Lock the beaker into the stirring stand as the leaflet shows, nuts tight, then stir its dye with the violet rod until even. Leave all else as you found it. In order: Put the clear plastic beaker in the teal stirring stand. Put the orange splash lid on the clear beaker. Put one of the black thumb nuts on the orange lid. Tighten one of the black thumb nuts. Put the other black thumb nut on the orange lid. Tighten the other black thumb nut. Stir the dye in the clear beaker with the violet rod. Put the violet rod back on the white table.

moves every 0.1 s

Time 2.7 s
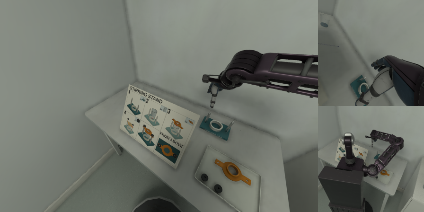C542 R557568345500600500525500597081t513490603i518589604m503590605r489590602l476588586e597519272 E515543

hold
hold
hold
hold
hold
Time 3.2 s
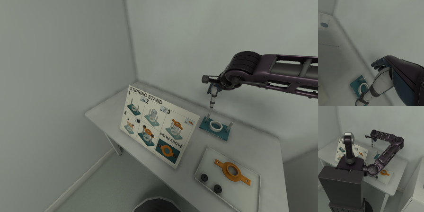C542 R557568345500600500525500597081t513490603i518589604m503590605r489590602l476588586e597518272 E515543

B501502500
B505506499
B511514498
B517522497
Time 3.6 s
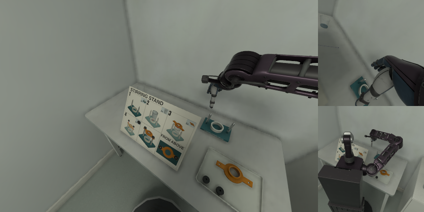C542 R556568345500600500525500597081t513490603i518589604m503590605r489590602l476588586e597518272 E515543

B523529496
B528535495
B532541494
B536546494
